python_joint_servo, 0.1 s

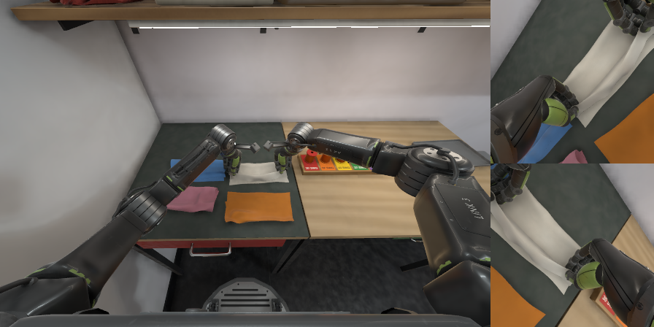R joints 77 32 -95 79 -111 61 -142, 555 -150 851, -30 -8 -95, 92 24 -31, 0, tips 15 42 123, 21 56 125, 4 56 125, -13 50 122, -28 53 109. L joints 50 9 -48 75 32 -88 28, 544 44 851, -31 8 -95, -92 23 32, 0, tips 15 -43 122, 21 -56 125, 4 -56 124, -13 -53 122, -28 -55 109. Torso joints 448. Base. Head 0 49. Camera 103 -1 1414, 66 0 -75, 0 -100 0
right.servo_j([1.344, 0.564, -1.650, 1.376, -1.939, 1.065, -2.476])
right.gripper.move(0.000)
right.move_thumb(0.015, 0.042, 0.123)
right.move_index(0.021, 0.056, 0.125)
right.move_middle(0.004, 0.056, 0.125)
right.move_ring(-0.013, 0.050, 0.122)
right.move_little(-0.028, 0.053, 0.109)
left.servo_j([0.867, 0.162, -0.836, 1.305, 0.555, -1.539, 0.497])
left.gripper.move(0.000)
left.move_thumb(0.015, -0.043, 0.122)
left.move_index(0.021, -0.056, 0.125)
left.move_middle(0.004, -0.056, 0.124)
left.move_ring(-0.013, -0.053, 0.122)
left.move_little(-0.028, -0.055, 0.109)
torso.move(0.448)
base.move(0.000, 0.000, 0.000)
head.move(-0.001, 0.850)

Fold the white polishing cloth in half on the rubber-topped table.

right.servo_j([1.332, 0.579, -1.654, 1.404, -1.975, 1.037, -2.447])
right.move_thumb(0.017, 0.052, 0.119)
right.move_index(0.021, 0.048, 0.122)
right.move_middle(0.004, 0.053, 0.124)
left.servo_j([0.844, 0.175, -0.838, 1.336, 0.538, -1.516, 0.508])
left.move_thumb(0.017, -0.051, 0.119)
left.move_index(0.020, -0.050, 0.123)
left.move_middle(0.004, -0.055, 0.124)
left.move_ring(-0.013, -0.054, 0.122)
